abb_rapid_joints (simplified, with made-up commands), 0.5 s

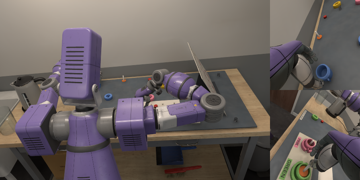R joints 120 87 -86 133 116 -64 -39, 341 -211 105, 1 1 -100, 18 98 1, 9, tips 16 38 123, 24 61 126, 7 62 125, -10 40 66. L joints 114 20 -75 34 104 -69 -51, 698 138 77, 0 0 -100, -50 86 0, 53, tips 15 -13 124, 24 -81 125, 6 -81 125, -10 -41 66. Torso joints 410. Base. Camera -505 -285 855, 80 10 -59, 3 -99 -12
T_ROB_R: MoveAbsJ [120.2,87.1,-86.4,132.6,116.2,-63.6,-38.7], v10, fine, tool0;
T_ROB_R: g_MoveTo 8.7;
T_ROB_R: Set_thumb [15.7,37.7,122.8];
T_ROB_R: Set_index [24.0,60.9,125.6];
T_ROB_R: Set_middle [6.6,61.8,124.9];
T_ROB_R: Set_ring [-10.0,40.2,66.0];
T_ROB_L: MoveAbsJ [113.5,19.9,-74.7,34.1,104.1,-69.4,-50.7], v10, fine, tool0;
T_ROB_L: g_MoveTo 53.4;
T_ROB_L: Set_thumb [15.1,-12.8,124.2];
T_ROB_L: Set_index [23.5,-80.9,125.5];
T_ROB_L: Set_middle [6.3,-81.4,125.3];
T_ROB_L: Set_ring [-10.0,-40.5,66.0];
Set_torso [409.9];
Set_base [0.0,0.0,0.0];

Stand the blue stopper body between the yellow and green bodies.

T_ROB_R: MoveAbsJ [117.9,87.4,-87.9,132.6,114.4,-61.3,-40.3], v40, fine, tool0;
T_ROB_R: g_MoveTo 20.1;
T_ROB_R: Set_thumb [14.5,25.7,126.2];
T_ROB_R: Set_index [24.1,61.3,125.7];
T_ROB_R: Set_middle [6.6,61.4,125.1];
T_ROB_R: Set_ring [-10.0,40.2,66.1];
T_ROB_L: MoveAbsJ [113.6,19.8,-74.7,33.8,104.1,-69.5,-50.8], v10, fine, tool0;
T_ROB_L: Set_thumb [15.4,-12.4,124.2];
T_ROB_L: Set_index [23.4,-80.8,125.5];
T_ROB_L: Set_middle [6.2,-80.8,125.7];
T_ROB_L: Set_ring [-10.0,-40.5,66.1];
